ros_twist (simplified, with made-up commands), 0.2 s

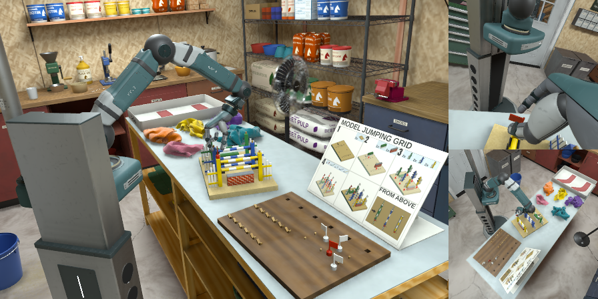R 335 -304 188, -39 -14 -91, -29 96 -3, 12, tips 15 27 124, 15 65 126, 6 44 68. Base. Camera -860 -724 684, 88 29 -37, 28 -96 -7

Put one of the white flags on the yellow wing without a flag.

twist: {linear: {x: 0.000, y: 0.000, z: 0.000}, angular: {x: 0.00, y: 0.00, z: 0.00}}
gripper: {position: 0.008}
thumb: {thumb_x: 0.000, thumb_y: 0.016, thumb_z: 0.000}
index: {index_x: 0.006, index_y: -0.019, index_z: -0.004}
middle: {middle_x: 0.000, middle_y: 0.002, middle_z: 0.009}
cmd_vel: {linear: {x: 0.000, y: 0.000}, angular: {z: 0.00}}
